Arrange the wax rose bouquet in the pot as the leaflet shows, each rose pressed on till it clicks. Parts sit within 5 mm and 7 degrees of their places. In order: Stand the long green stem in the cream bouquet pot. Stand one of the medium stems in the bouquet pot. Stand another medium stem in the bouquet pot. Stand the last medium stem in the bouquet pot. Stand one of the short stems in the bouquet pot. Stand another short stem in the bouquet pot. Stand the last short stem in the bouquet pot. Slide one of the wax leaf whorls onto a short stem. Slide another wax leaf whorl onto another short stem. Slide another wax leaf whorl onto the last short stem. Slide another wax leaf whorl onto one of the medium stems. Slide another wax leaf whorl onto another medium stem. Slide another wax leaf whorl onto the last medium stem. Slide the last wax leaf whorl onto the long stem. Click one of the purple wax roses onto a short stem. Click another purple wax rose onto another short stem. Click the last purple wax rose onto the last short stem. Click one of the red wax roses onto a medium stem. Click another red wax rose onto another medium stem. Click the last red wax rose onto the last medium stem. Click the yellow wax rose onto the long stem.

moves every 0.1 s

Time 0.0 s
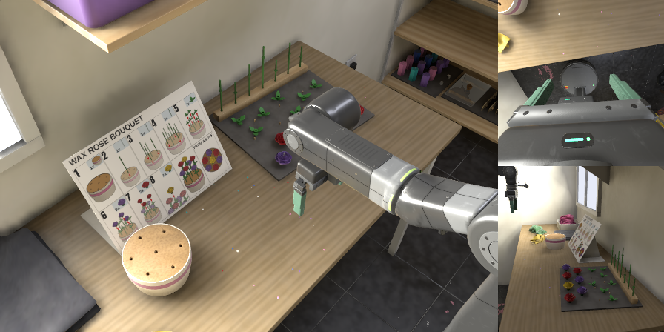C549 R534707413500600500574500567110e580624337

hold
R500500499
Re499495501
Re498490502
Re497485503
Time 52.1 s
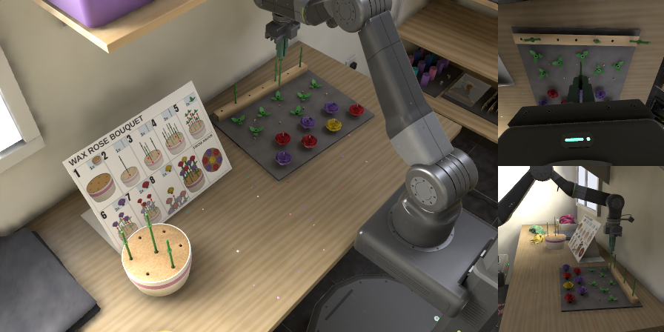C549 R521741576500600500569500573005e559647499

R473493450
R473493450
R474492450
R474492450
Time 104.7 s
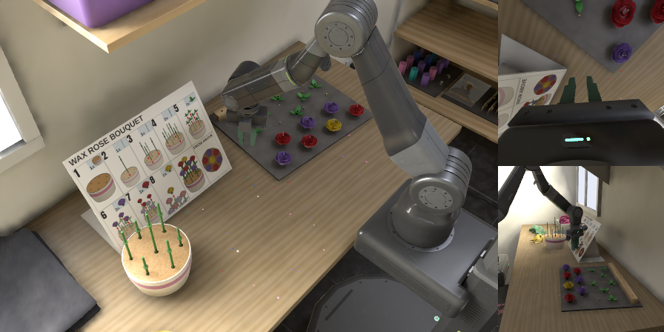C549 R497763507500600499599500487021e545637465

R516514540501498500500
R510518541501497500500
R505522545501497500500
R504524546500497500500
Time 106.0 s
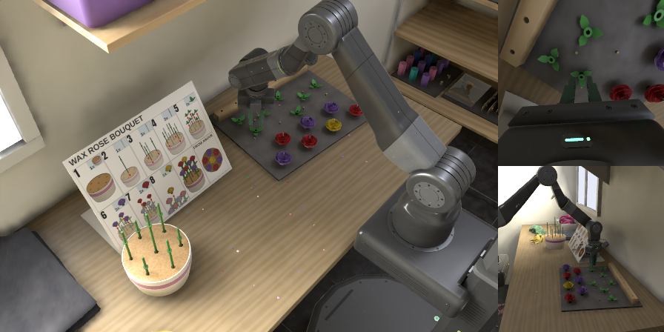C549 R503780542500600500600500494021e541654489

R500504492500499500500
R500509486
R500512488
R500511494
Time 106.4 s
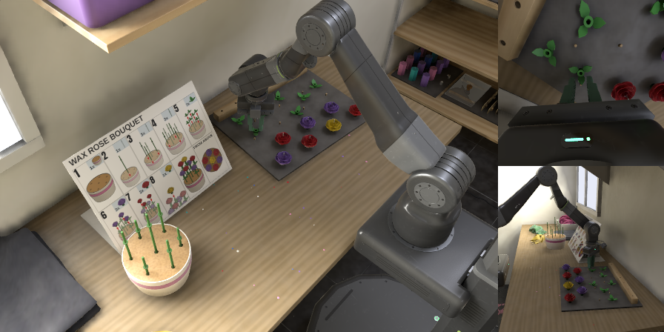C549 R502783538500600500600500495021e539655488

R501511497
R501510498
R501508499
R501504500
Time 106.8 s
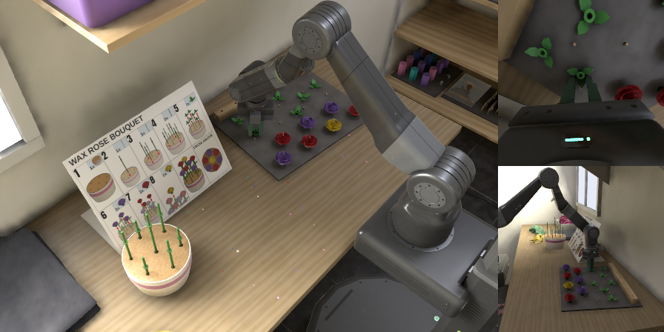C549 R502787537500600500600500495021e538657489

R501501500
hold
R501499499500500500497
hold
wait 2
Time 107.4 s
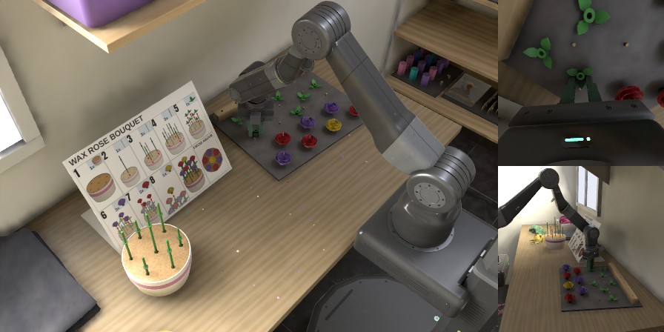C549 R502788537500600500600500495021e537658489

hold
R500500500500500500497
hold
R501499499500500500497
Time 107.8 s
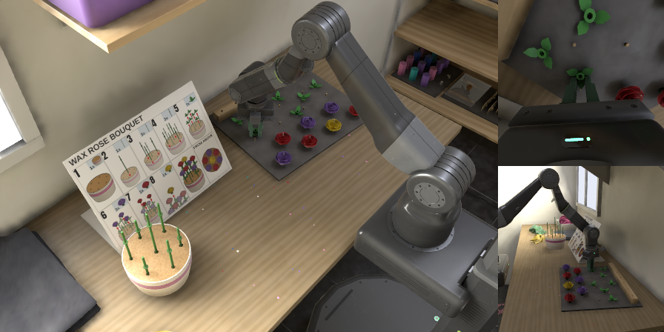C549 R502788537500600500600500495016e537658489

R501499499
hold
hold
hold
R501489499
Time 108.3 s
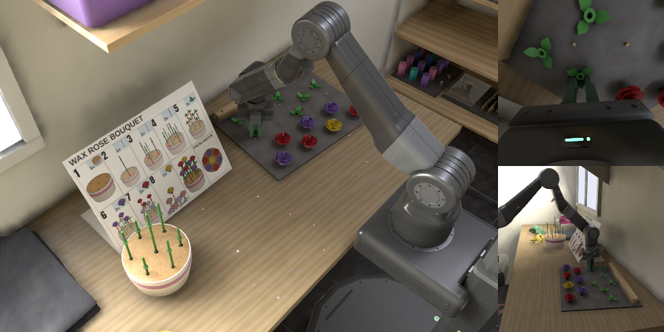C549 R502788537500600500600500495015e537658489

R501479497
R503471487
R506469475500498500500
R507466466500497500500
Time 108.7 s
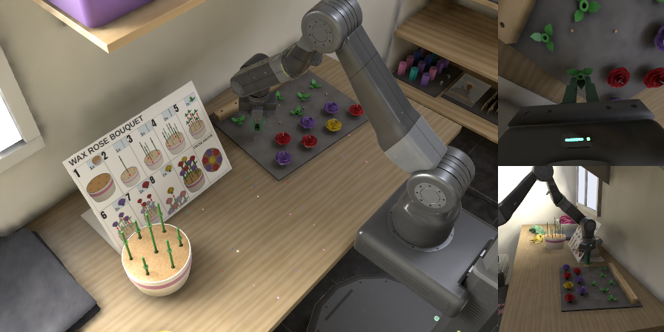C549 R504775530500600500600500496015e542649483

R504466461500497500500
R494468461500497500500
R482470462500497500500
R473475462499497500500
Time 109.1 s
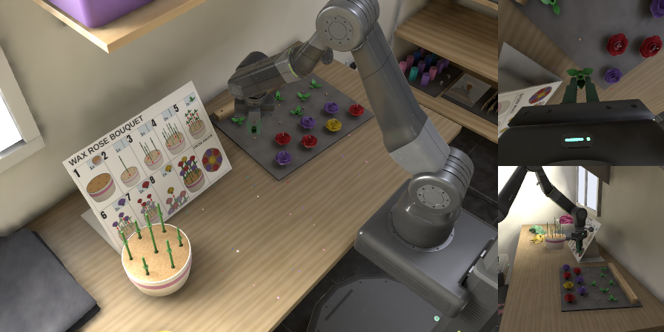C549 R499762514500600501600500501015e547637470

R469479460499496500500
R467481460500496500500
R468482459500496500500
R468481459499495500500
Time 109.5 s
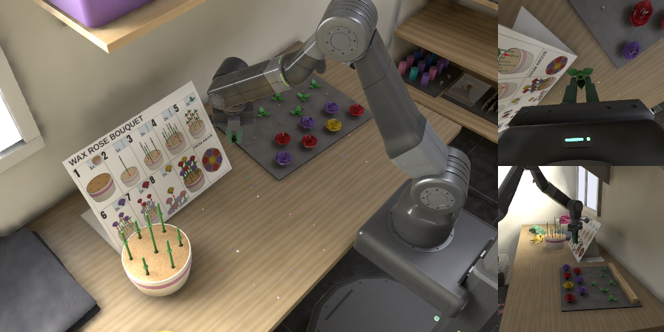C549 R485754496500600500600500507015e544635459

R468481460499495500500
R468481460500496500500
R468482460500496500500
R468481460500495501500
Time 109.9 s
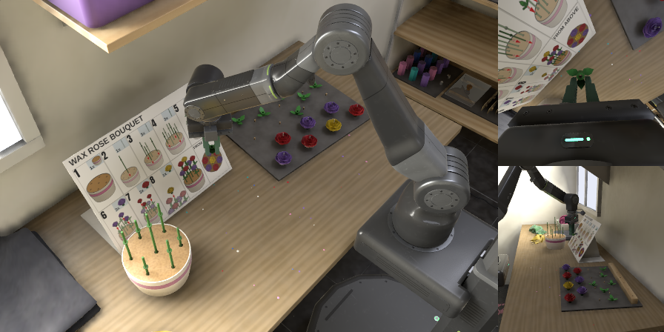C549 R471746479500600501599500514015e541635449

R468481460499495501500
R469481460499496500500
R469482460500496500500
R468481460500496501500
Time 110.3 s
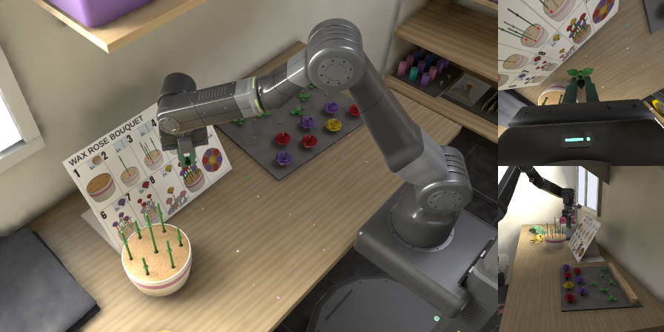C549 R457738461500600501598500520015e537637441

R468481460500496501500
R468484460499496500500
R468488459499495500500
R467493458500495500500
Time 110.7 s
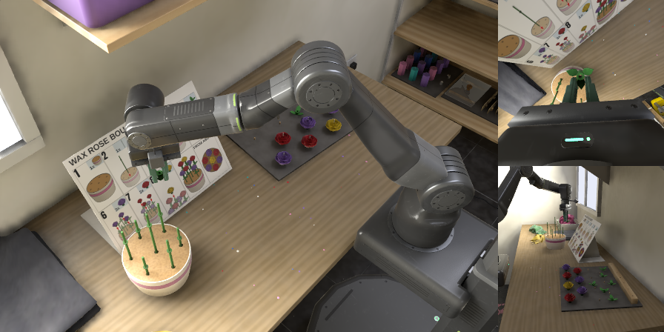C549 R444733446500600500597500526015e531643432

R467498458500496501500
R470509462500497501500
R476518468
R484522479499499500500
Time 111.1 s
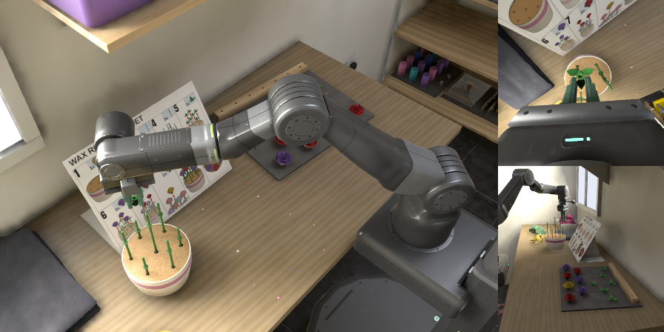C549 R430738428500600501595500530015e521655424

R493520489
R498512497
hold
hold
hold
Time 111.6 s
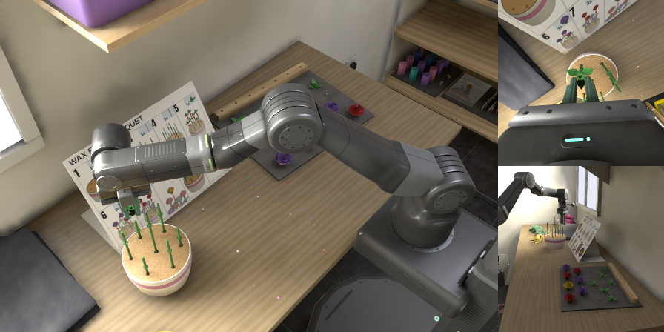C549 R428742427500600500595500531015e518660423

R502499500
R502500499
R504503495
R505506490
R505508491
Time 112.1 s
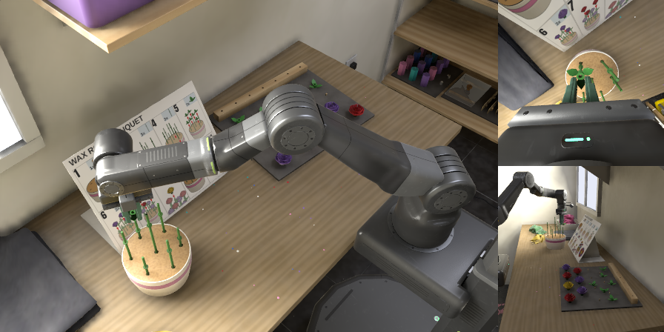C549 R429744424500600500595500531015e518659422

R503508495
R502508499
R502508500
R502511500
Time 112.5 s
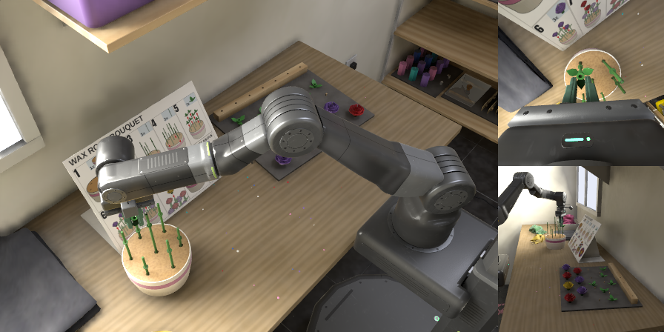C549 R430748423500600500595500531015e518660421

R502513500
R501516500
R501518500
R502515500
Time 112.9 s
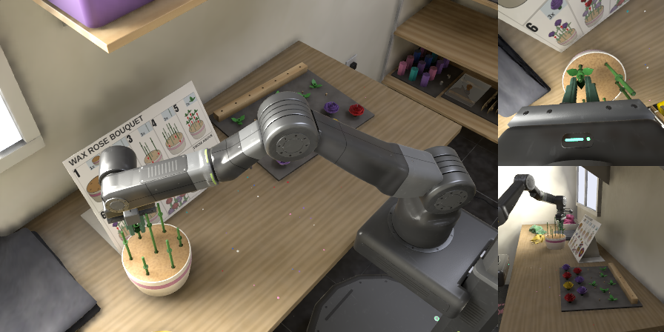C549 R430756423500600500595500531015e516663421

R502510500
hold
hold
hold
R501499501500500500507
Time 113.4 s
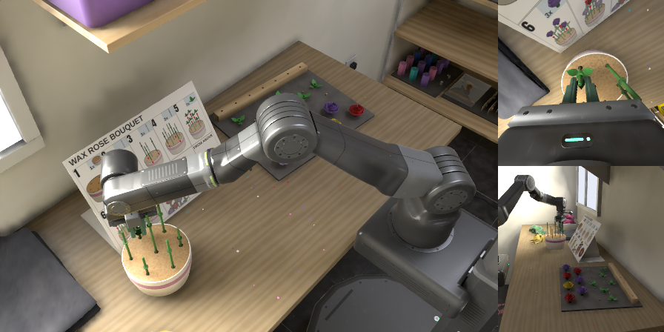C549 R430758423500600500595500531015e516664421

hold
R502499500
hold
hold
